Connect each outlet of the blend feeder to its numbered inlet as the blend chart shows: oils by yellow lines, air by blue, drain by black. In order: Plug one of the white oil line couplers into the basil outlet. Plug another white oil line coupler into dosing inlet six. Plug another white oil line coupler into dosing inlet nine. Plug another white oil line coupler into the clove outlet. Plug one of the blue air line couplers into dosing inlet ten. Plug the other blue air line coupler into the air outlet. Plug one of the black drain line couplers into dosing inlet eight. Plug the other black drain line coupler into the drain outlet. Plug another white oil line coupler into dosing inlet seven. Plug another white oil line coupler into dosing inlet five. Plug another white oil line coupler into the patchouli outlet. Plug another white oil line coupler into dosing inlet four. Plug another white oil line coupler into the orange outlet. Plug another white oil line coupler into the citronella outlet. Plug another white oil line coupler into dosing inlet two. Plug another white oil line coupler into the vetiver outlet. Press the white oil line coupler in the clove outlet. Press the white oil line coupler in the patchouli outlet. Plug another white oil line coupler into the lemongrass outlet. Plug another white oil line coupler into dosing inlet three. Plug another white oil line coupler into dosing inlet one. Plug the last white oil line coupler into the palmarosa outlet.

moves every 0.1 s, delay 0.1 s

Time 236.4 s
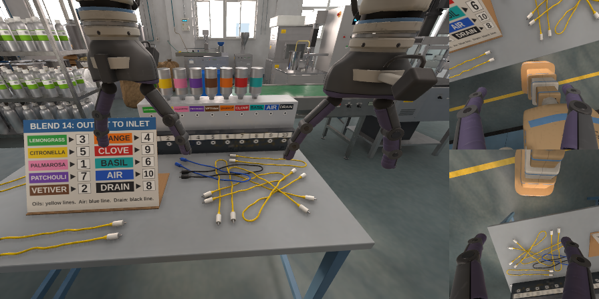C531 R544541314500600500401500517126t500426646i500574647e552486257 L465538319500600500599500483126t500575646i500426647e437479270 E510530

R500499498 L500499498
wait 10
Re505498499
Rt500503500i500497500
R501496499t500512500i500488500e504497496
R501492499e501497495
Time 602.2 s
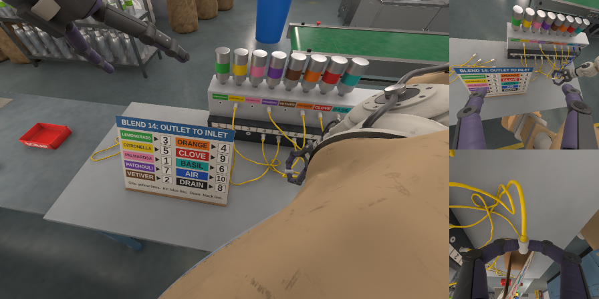C553 R552637333461592506484500401010t500486629i500512630e609527319 L465538324533582548594475478126t500575646i500426647e427488232 E455552

R500482528500533500500t500509495
R500483527500533500500t500511493i500483489
R501484528500533500500t500513492i500480487e499501501
R502486529500533500500t500515491i500478485e497504506
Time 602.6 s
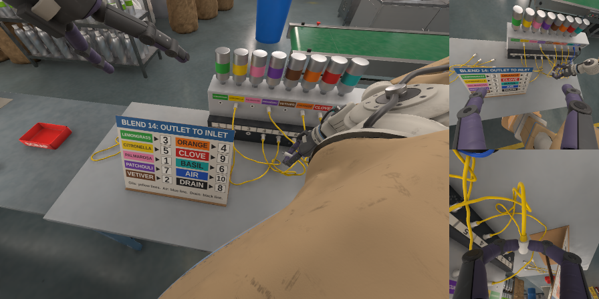C553 R552631346468592523440499420009t500486629i500512630e610524316 L465538324533582548594475478126t500575646i500426647e427488232 E455552

R502489529500533499500t500516490i500476482e495506513
R503492530500534499500t500517488i500473479
R504495531501533500500
R505497532500533500500i500473480
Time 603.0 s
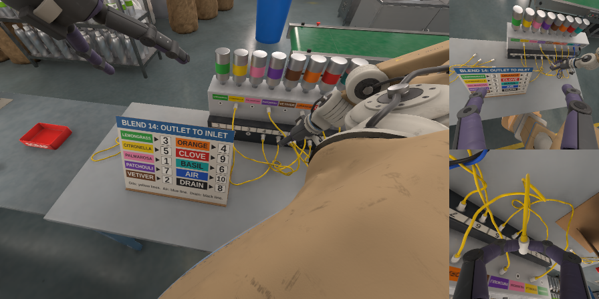C553 R554628359483592535410499457009t500486629i500512629e608526321 L465539324533582548594475478126t500575646i500426647e427488232 E455552

R506498531500533499500t500517489
R506499532500533499500
R507502537500528499500
R509506544500522499500
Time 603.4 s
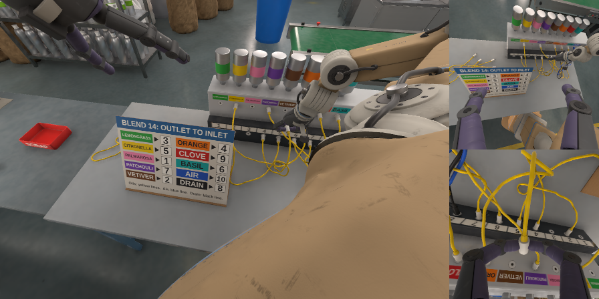C553 R557627373500592539400499502009t500487629i500512629e602533330 L465538324533582548594475478126t500575646i500426647e427488232 E455552

R511512550500512499500
R511516550
R508510532
R503502511501500500500
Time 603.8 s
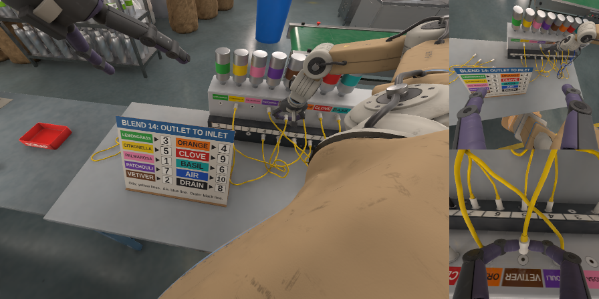C553 R561633394506593537401500517009t500487629i500512629e595540338 L465538324533581548594475478126t500575646i500426647e427488231 E455552

hold
R500498498t500514492i500477484
Rt500510494i500482488
Rt500507497i500487493
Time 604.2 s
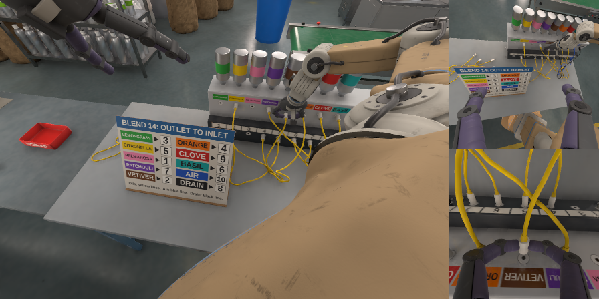C553 R561633395506592538401500517009t500486629i500512629e594541339 L465538323533581548594475478126t500575646i500426647e427487231 E455552

hold
hold
hold
hold
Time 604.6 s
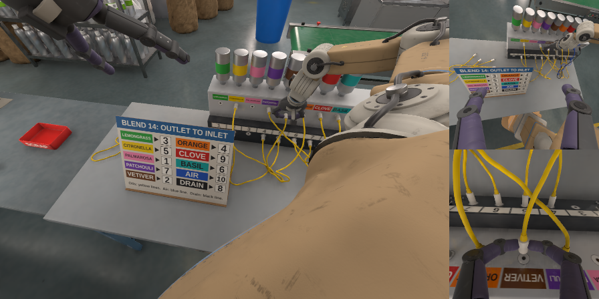C553 R561634395506592538401500517010t500485630i500512630e594541338 L465538323533582548594475478126t500575646i500426647e427488231 E455552

hold
hold
hold
hold
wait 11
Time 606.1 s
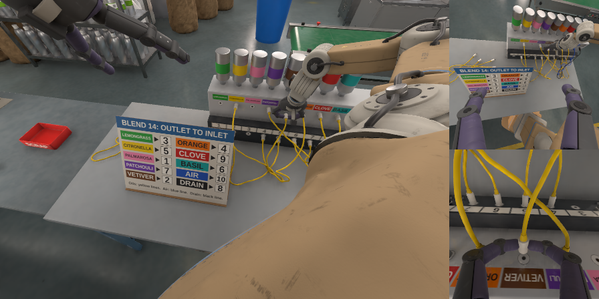C553 R561634395506592538401500517010t500485630i500512630e594541338 L465538324533582548594475478126t500575646i500426647e427488231 E455552

hold
R500497500499500500500
R500496504497501500500
R499496507497501501500
R500497506
R501497505
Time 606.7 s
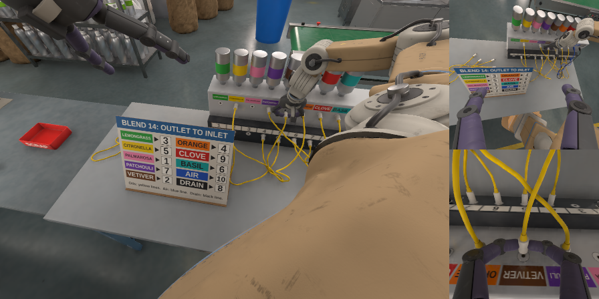C553 R561633397506594535402500518010t500485630i500512630e592542340 L465538324533581548594475478126t500575646i500426647e427488232 E455552

R501498503
R501498503
R501498504
R501498506t500509494i500486492
